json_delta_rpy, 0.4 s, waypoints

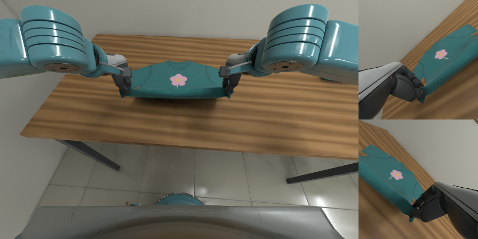R 477 -149 160, 0 0 -100, 100 0 0, 0, tips 15 37 125, 21 50 126, 3 46 124. L 476 164 160, 1 0 -100, -100 -1 -1, 0, tips 14 -38 125, 21 -51 126, 5 -49 126. Base. Head 0 58. Camera 172 0 464, 53 0 -85, 0 -100 0

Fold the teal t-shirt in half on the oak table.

{"right": {"position": {"x": 0.2, "y": 0.1, "z": 3.4}, "rotation": {"roll": 0.0, "pitch": 0.1, "yaw": 0.0}, "thumb": {"thumb_x": 4.9, "thumb_y": 36.0, "thumb_z": -18.6}, "index": {"index_x": -2.9, "index_y": -22.9, "index_z": -12.1}, "middle": {"middle_x": 2.6, "middle_y": -7.9, "middle_z": -4.7}}, "left": {"position": {"x": -0.5, "y": -0.1, "z": 3.7}, "rotation": {"roll": 0.0, "pitch": 0.1, "yaw": 0.0}, "thumb": {"thumb_x": 5.2, "thumb_y": -38.1, "thumb_z": -19.5}, "index": {"index_x": -1.7, "index_y": 23.2, "index_z": -12.2}, "middle": {"middle_x": 0.4, "middle_y": 13.7, "middle_z": -8.1}}, "base": {"forward": -0.1, "left": -0.3, "turn_left": 0.0}}
